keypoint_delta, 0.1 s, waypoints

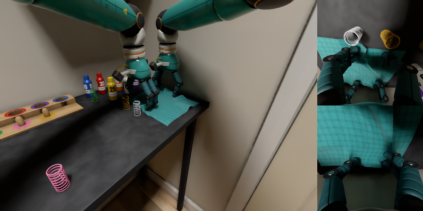R 35 215 518, 3 100 6, -76 -2 65, 56, tips 0 -36 146, 12 38 147, -12 36 147. L -56 215 420, 7 100 7, -76 1 65, 55, tips 0 37 145, 12 -34 147, -12 -36 147. Base. Head -14 29. Camera 233, 0 48 88, 100 0 0

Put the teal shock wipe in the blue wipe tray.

R500495499502500499495498505t500498500i500503500m500500500 L499494500503500499496501505t500500500i500503500m500500500 B500500500 E501498
